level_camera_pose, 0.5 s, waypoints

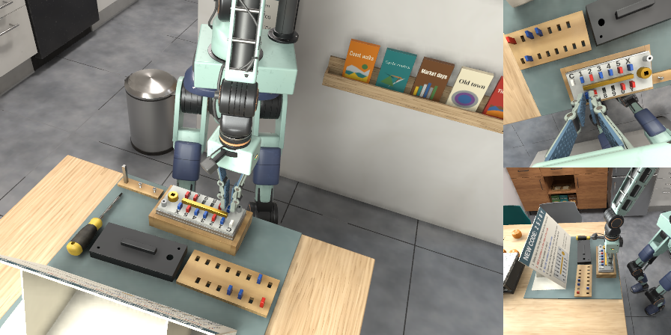R 20 767 710, 0 100 0, -94 0 34, 10. Base. Camera 864, 6 68 73, 100 -9 0
R505692428500600500406500534010 B500500500

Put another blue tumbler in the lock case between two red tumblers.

R509686418500600500406500534010
